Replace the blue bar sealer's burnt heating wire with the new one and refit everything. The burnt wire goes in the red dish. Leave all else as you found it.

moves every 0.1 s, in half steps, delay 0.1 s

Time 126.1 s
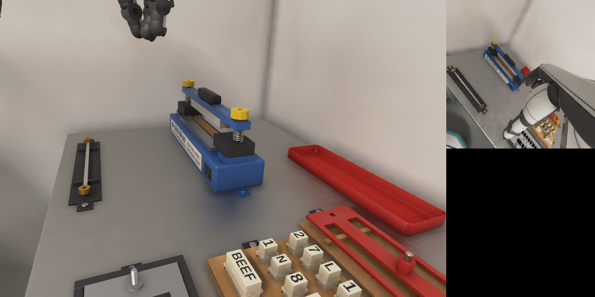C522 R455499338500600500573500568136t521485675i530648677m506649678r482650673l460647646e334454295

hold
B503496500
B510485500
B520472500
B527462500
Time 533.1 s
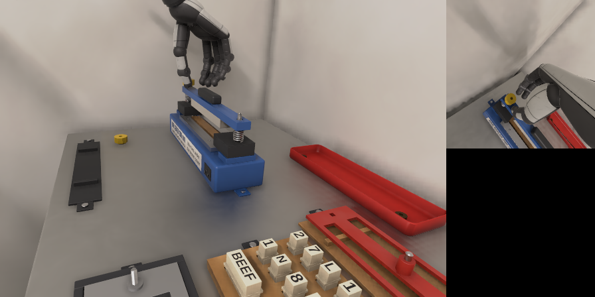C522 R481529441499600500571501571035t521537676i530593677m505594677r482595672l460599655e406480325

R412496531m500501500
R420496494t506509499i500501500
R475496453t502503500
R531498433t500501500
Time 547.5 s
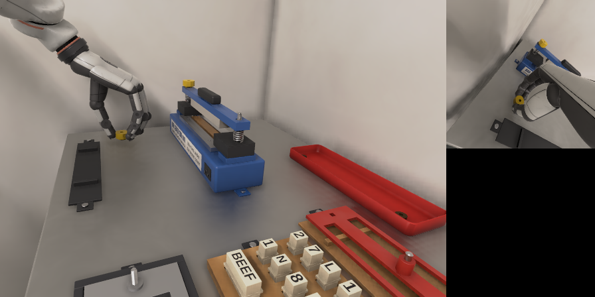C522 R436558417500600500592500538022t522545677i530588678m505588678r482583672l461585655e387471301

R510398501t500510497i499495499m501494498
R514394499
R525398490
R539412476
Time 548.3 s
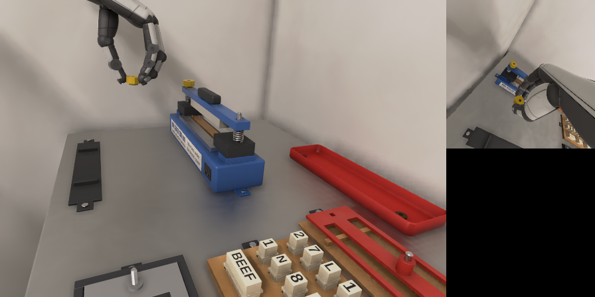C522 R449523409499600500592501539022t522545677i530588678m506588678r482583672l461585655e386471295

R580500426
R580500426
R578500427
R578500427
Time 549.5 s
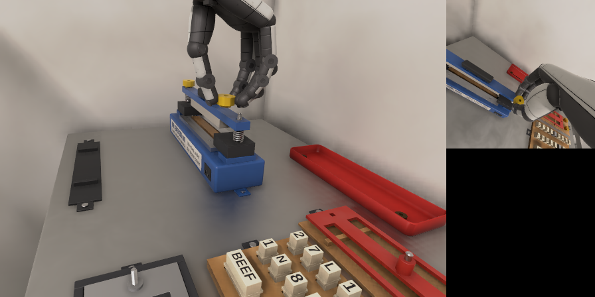C522 R501524368499600500592501539022t522545677i530588678m506588678r482583672l461585655e387471294

R519504508500500498500
R506500503
hold
hold
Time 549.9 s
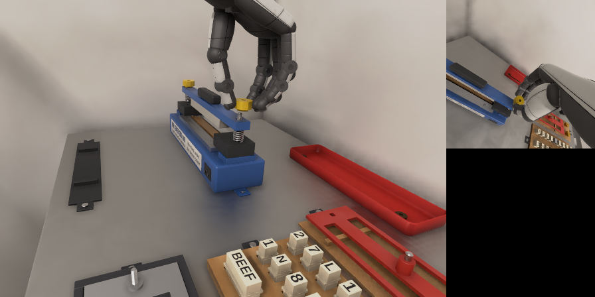C522 R506525370499600500592501539022t521545676i530588678m505588678r482583672l461585655e391471297

hold
hold
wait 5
R496500498
R492502497
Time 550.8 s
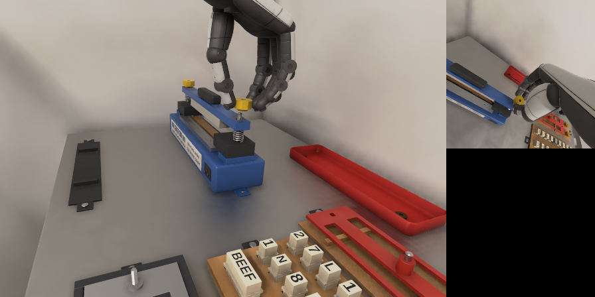C522 R506525370500600500592500539022t521545676i530588678m505588678r482583672l461585655e391471297

R490504497
R496506498
R500508498
R502510498
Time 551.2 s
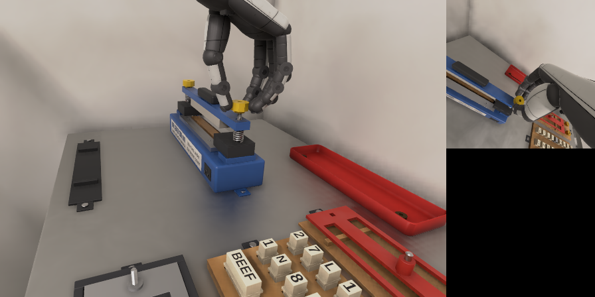C522 R505526370500600500592500539022t521545676i530588678m505588678r482583672l461585655e390471296

R500510498t499510498
R498506498
hold
hold
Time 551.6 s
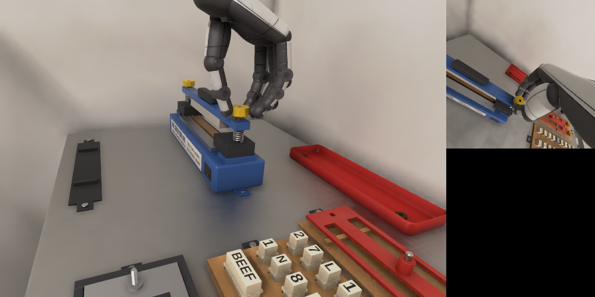C522 R505528370500600500592500539022t521544677i530588678m505588678r482583672l461585655e390471296

R500500500t499508498i500497499m501495498
Rt500503499i500499499m500498499
R502500498t500499500i500501500m500501500
Rt500499500i500502500m500501500r500502500l500502500
R502500498t500499500i500502500m500502500r500503500l500503500
R504500502t500499500i500503500m500503500r500503500l500503500
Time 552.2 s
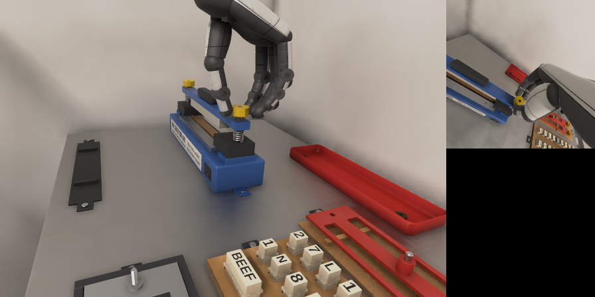C522 R506528370500600500592500539026t522542677i530589678m505589678r482584672l461586655e390471296

R508500521t500496499i500505500m500505500r500506500l500506500
R504500537t500496499i500505500m500505500r500510500l500510500
R468500537t500498499l500509500
R434498517t500501499
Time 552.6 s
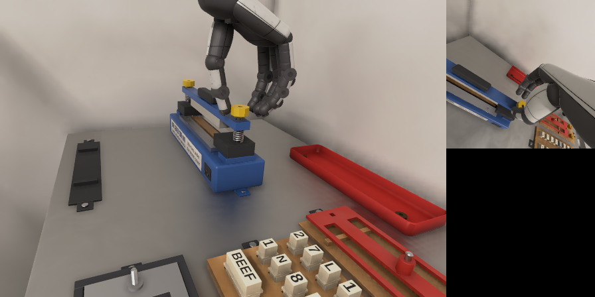C522 R506529375500600500592500539036t521537676i530594678m505594678r482593672l461595655e393471298

R455496471t500501500
R499498432
R529502410m500495499r501490498
R538504419m500486497
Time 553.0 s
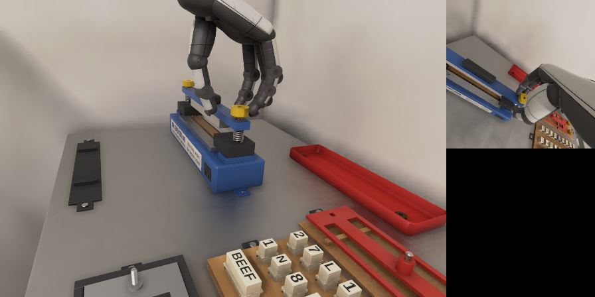C522 R501528369501600501592499540044t521537676i531600678m505606680r482597673l461598655e386471293

R550504461i498490499m501489497r500499500
R552502519i499489499m500498500r500501500
R524502565i500497500m500502500
R477500584i500501500m500503501
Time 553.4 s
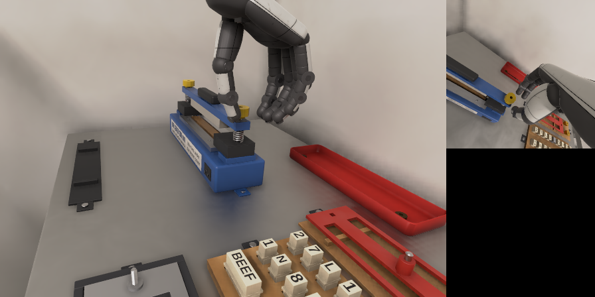C522 R511529365499600501592500539035t521537676i530594678m506593677r482595672l461598655e391471296

R435496566i500502500
R420496534t507510499
R454498473t502503500
R499498430t500501500
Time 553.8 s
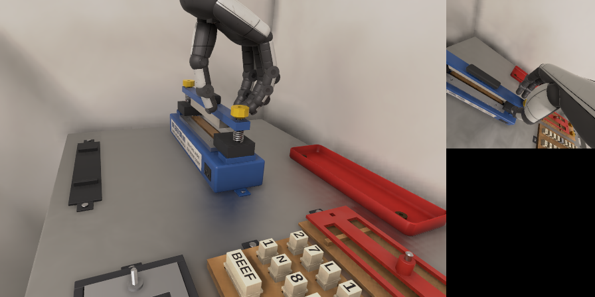C522 R499529376501600500592499539036t522538676i530595678m506595678r481603674l461598655e389471296

R529502410r501490498
R539504415m498486497r501495499
R550506461i498490498m499489497r500499500
R552502519t500499500i499489498m500498499
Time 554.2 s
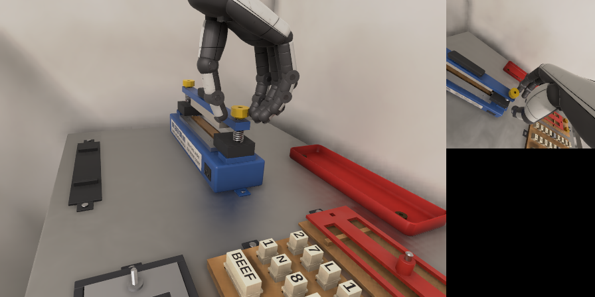C522 R505529361500600501592500539037t521538676i530599679m505594678r482595672l461598655e385471293

R522500565i500497500m501502500
R478500582i500500501r500501500
R435498566t505503500
R420500534t508509500i500501500
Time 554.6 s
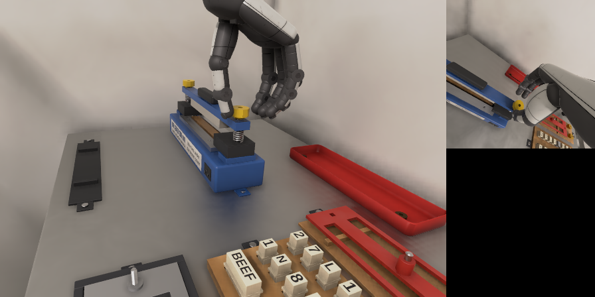C522 R507529374499600500592501539041t518532677i530594678m506595677r482596672l461598655e393471298

R454498473t502503500
R501498430t500501500
R529502410r501490498
R539504417m498487498
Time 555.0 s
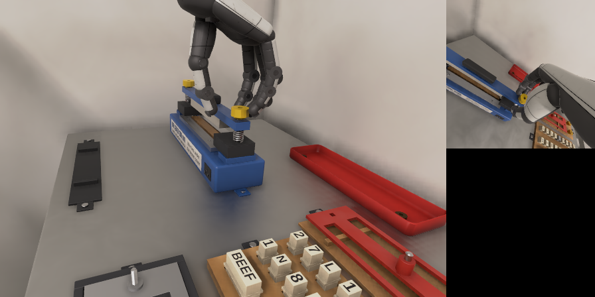C522 R501528369501600501592499540043t522538677i531599679m507606680r482597673l461598655e386471294

R548504463i498490498m499490498r500499500
R553502517i499489498m500498500
R522500563i500498500m500501500
R478500580r500501500
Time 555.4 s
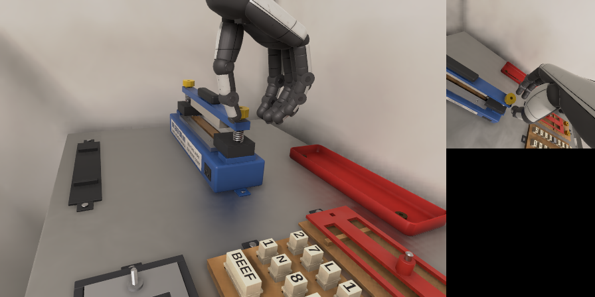C522 R511529365499600500592500539034t521538677i530594678m506593678r482595672l461598655e391471296

R435498566i500501500
R420498534t507509499i500501500m500501500
R456498473
R501498430t500501500
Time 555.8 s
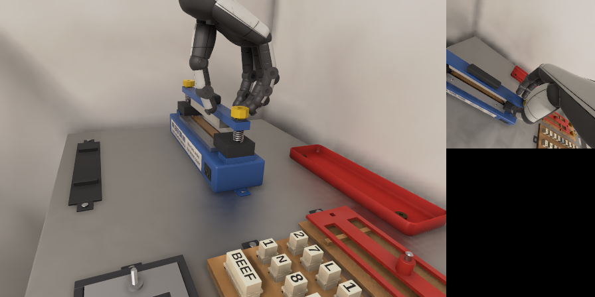C522 R499529376501600500592499539035t522538677i530595678m505595678r482604674l461598655e389471296

R529502409t499500500r500490498
R539504413t499499500m499487498r500494499
R550504461i498490499m500489498r500499500
R553502517i499489498m500498500
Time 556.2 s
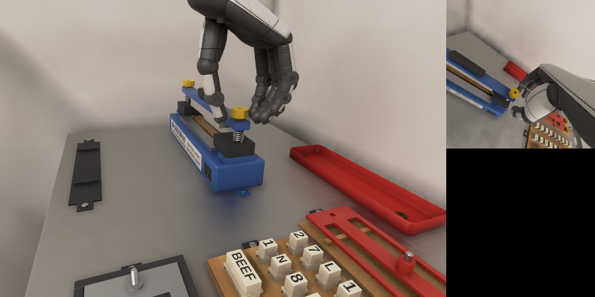C522 R505529361500600501592500539038t521538677i530599679m505595678r482594672l461598655e385471293

R522500565i500497499m500501500
R478500580i500501500m500503500
R435498566
R423498530t507510499
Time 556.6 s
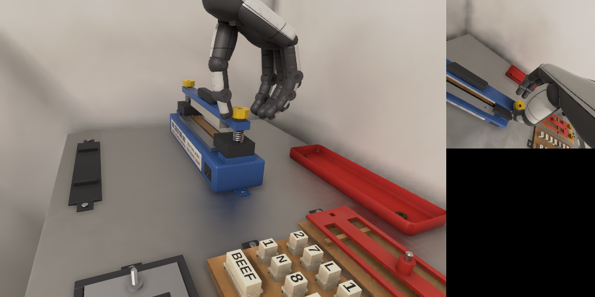C522 R507529374499600500592501539041t519533677i530594678m505595678r482595672l461598655e393471298

R452496473t502503500
R501498430t500501500
R529502410r501490498
R539504415m499486498r501495499
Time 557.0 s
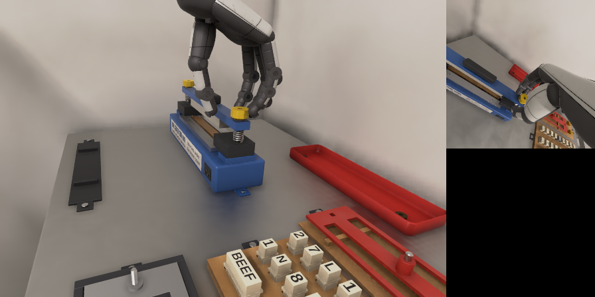C522 R501529369501600501592499540043t522538677i531600679m506606680r482597673l461598655e386471293

R550504463i498489498m500490498r500499500
R553502509i499488498m500498500r500501500
R527500515i500497499m500502500
R496500498i500501500
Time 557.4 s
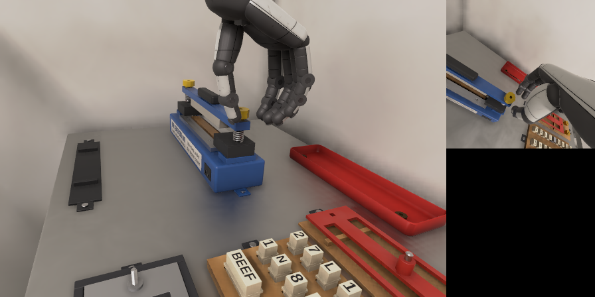C522 R511529364499600500592500539033t521538677i530593678m505593678r482595672l461598655e391471296

R485496490
hold
hold
R500500498
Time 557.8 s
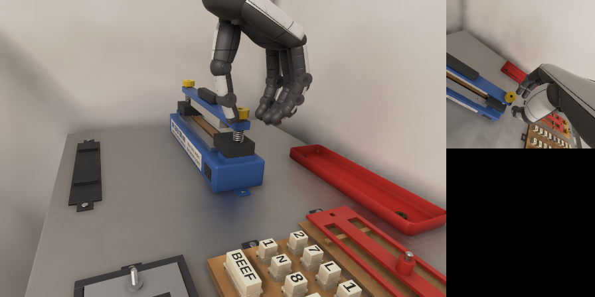C522 R509529363500600500592500539035t521538677i530595678m505595678r483596672l461598655e390471295

hold
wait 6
R510500505
R516500518
R499500550
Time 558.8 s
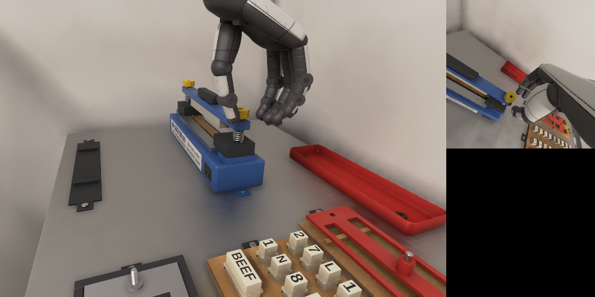C522 R510529363500600500592500539035t521538677i530595678m505595678r483596672l461598655e391471296

R470498575
R435498568t505502500
R420500534t509510499
R454498473t502503499
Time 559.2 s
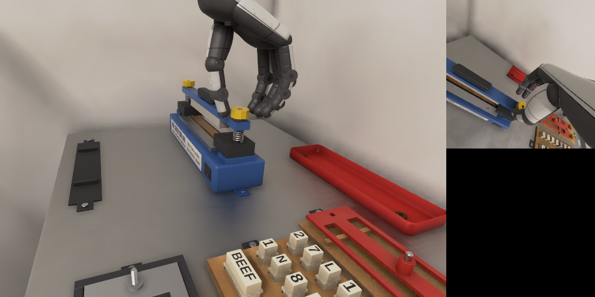C522 R504530375500600500592500539038t520535677i530595678m505595678r483596672l461598655e392471298

R501498430t500501500
R529502410t499499500m500496499r500490498
R539502417m499487497
R550504461i498490499m500490498r500499500
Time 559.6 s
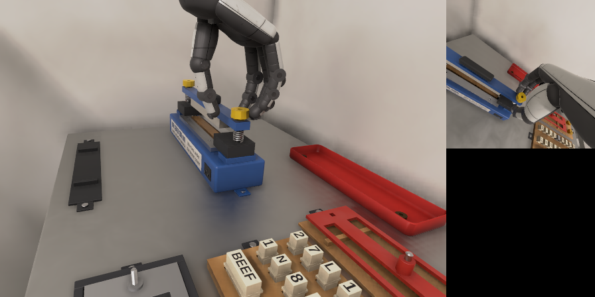C522 R502529367501600501592499540043t522538676i532604679m505601679r482596672l461598655e385471293

R552502519i499489499m500498500
R522500565i500498500m500501501
R478500582r500501500
R435496566i500502500m500502500
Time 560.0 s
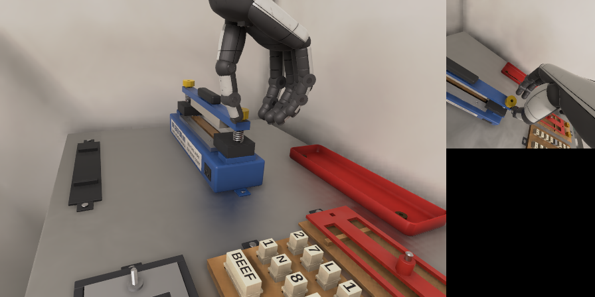C522 R511530367499600500592501539037t517535676i530593678m505593678r482595672l461598655e393471298

R420496532t508510500
R454496473t502504500
R499500432t500501500r500497500
R529504412r500489498
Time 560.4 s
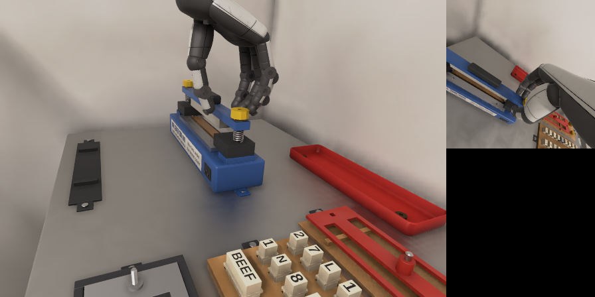C522 R499529374501600500592499539037t522538677i530595678m506599679r482605674l461598655e387471294

R541502416t499499500m499486497
R555502455i497492499m500487497r500499500
R553500513i498488498m500497499
R522500565i500498499m500501500r500502500
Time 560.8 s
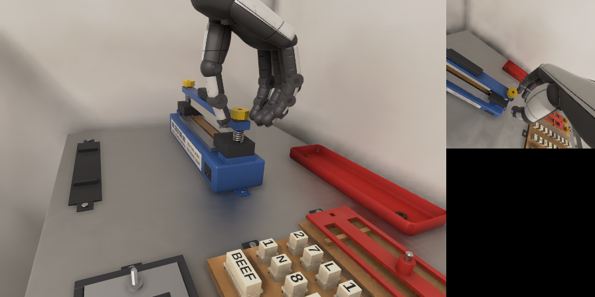C522 R507529361500600501592500540036t521538677i530597678m505593677r482594672l461598655e388471294

R479500584m500503501r500501500
R437498564
R416498536t515509500
R452496475i500501501
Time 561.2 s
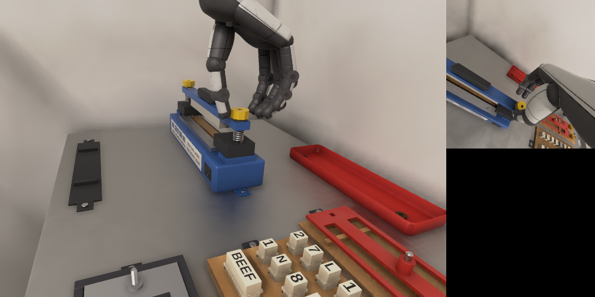C522 R505530375499600500592501539039t518534677i530595677m505595678r482596672l461598655e392471298

R501498432t501501500
R531502411t499500500r501488498
R546502408m498488497r501491498
R553502457i498492498m500487496r500499500
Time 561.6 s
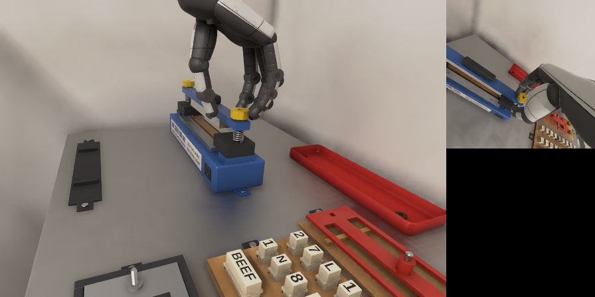C522 R501529368501600501591499541044t522538677i532602680m506604680r482596673l461598655e385471293

R553500509i499488498m500498499
R527500515i500498499
R494500495m500502501r500501500
R485496490i500502500
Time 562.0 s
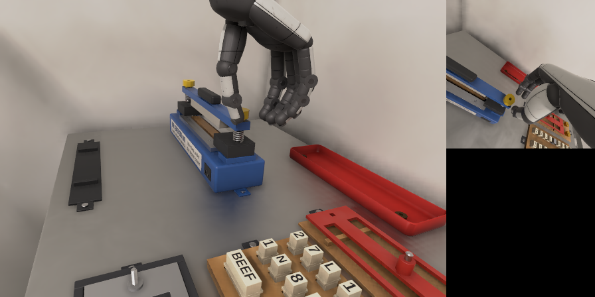C522 R511530364499600500592501539034t522538677i530593678m506594677r482595673l461598655e392471297

hold
R498500498
hold
hold
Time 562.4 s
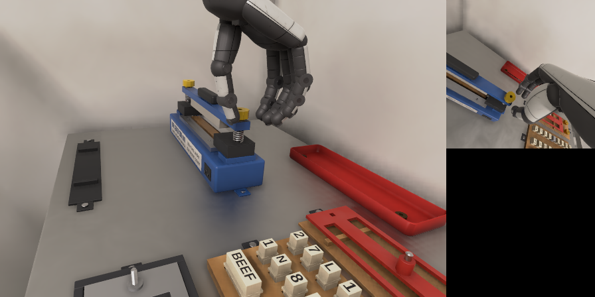C522 R509529363500600500592500539035t522538677i530595678m506595678r482596673l461598655e390471295

hold
hold
R498478498t500494500i500506500m500506500r500506500l500506500
R490460497t500488500i500511500m500512500r500512500l500512500
R463454492t500484500i500516500m500516500r500516500l501514500
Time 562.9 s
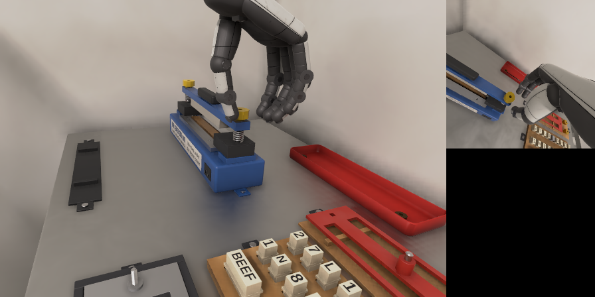C522 R509527362500600500592500539042t521535677i530598678m506598678r482599673l461602655e390471295

R435462487t500488500l500511500
R417464484m500506500
R413466481
R415470481
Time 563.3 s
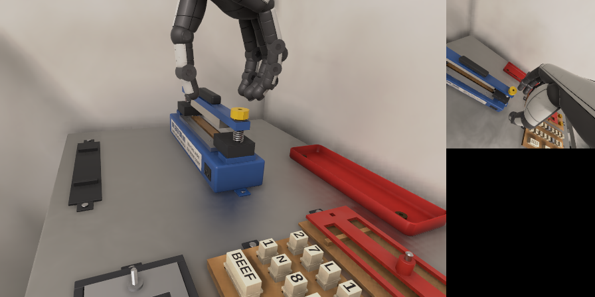C522 R494518360501600501592499539069t521521677i530612678m506612678r482613673l461615655e380471290

R425474484
R445480488
R463486492
R482494496
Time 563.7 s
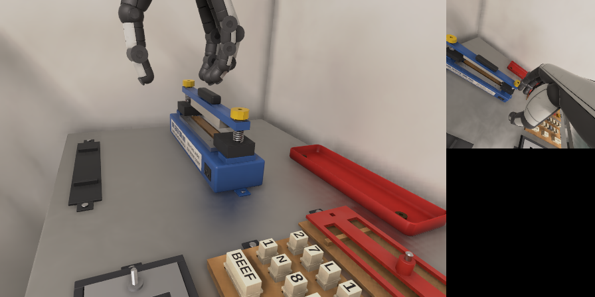C522 R480513357501600501592499539070t521521677i530612678m506612678r482613673l461615655e369473282

hold
hold
hold
hold
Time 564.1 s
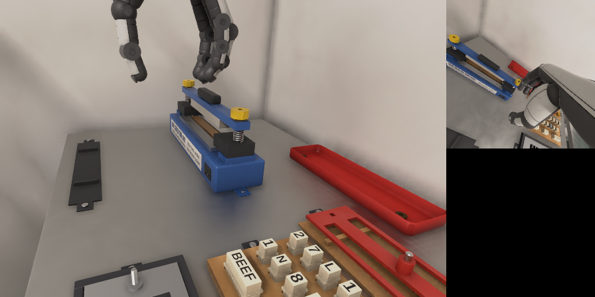C522 R479513357500600500592500539070t521521677i530612678m506612678r482613673l461615655e368473281

hold
hold
hold
hold
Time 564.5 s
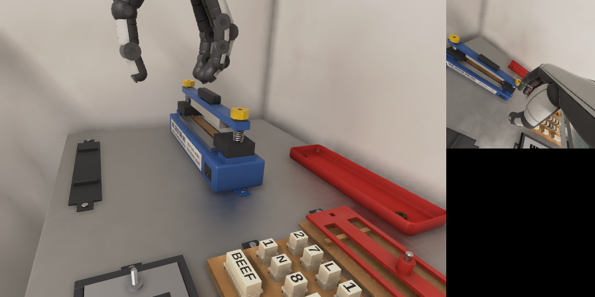C522 R479513357500600500592500539070t521521677i530612678m506612678r482613673l461615655e368473281

hold
hold
hold
hold
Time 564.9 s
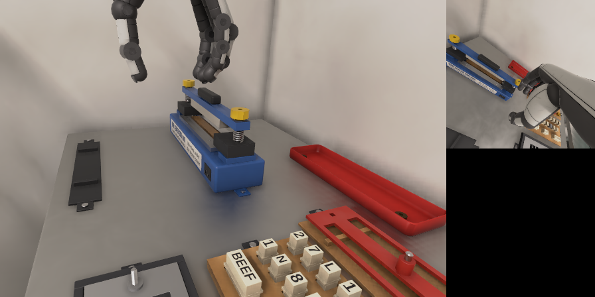C522 R479513357500600500592500539070t521521677i530612678m506612678r482613673l461615655e368473281

done
